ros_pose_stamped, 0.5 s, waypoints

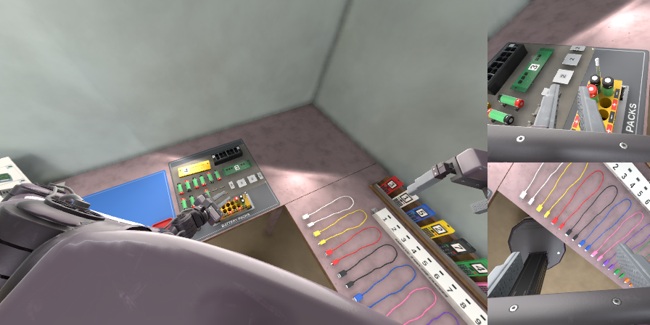R 418 -324 1256, 0 0 -100, 0 -100 0, 110. L 388 207 924, 86 -27 -44, -42 -86 -30, 21. Base. Head 20 54. Camera 122 26 1607, 54 20 -81, 34 -94 0
right_pose: {position: {x: 0.4176, y: -0.3239, z: 1.2556}, orientation: {x: -1.000, y: 0.000, z: 0.001, w: 0.000}}
right_gripper: {position: 0.1100}
left_pose: {position: {x: 0.3881, y: 0.2071, z: 0.9242}, orientation: {x: -0.805, y: 0.268, z: -0.529, w: 0.008}}
left_gripper: {position: 0.0208}
base: {forward: 0.0000, left: 0.0000, turn_left: 0.000}
head: {pan: 0.351, tilt: 0.950}

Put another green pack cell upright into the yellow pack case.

right_pose: {position: {x: 0.4179, y: -0.3239, z: 1.2560}, orientation: {x: -1.000, y: 0.000, z: 0.000, w: 0.000}}
left_pose: {position: {x: 0.3684, y: 0.2585, z: 0.9296}, orientation: {x: -0.734, y: 0.573, z: -0.361, w: 0.055}}
base: {forward: 0.0001, left: -0.0001, turn_left: 0.000}
